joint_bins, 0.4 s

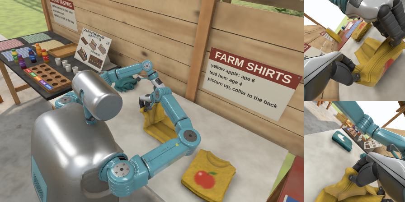R joints 105 11 -78 87 99 -59 -18, 501 117 145, 5 13 -99, -3 99 13, 1, tips 16 41 122, 21 57 125, 4 57 125. L joints 102 32 -68 68 104 -76 -48, 646 140 147, 13 -2 -99, -15 99 -4, 0, tips 17 -42 122, 22 -56 125, 5 -54 124. Torso joints 166. Base. Camera -93 -602 906, 54 60 -60, 76 -64 4

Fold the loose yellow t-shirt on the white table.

130 149 140 142 135 121 122 0 128 128 128 128 128 128 128 128 128 138 111 128 121 120 128 141 0 128 128 128 128 128 128 128 128 128 128 128 128 128
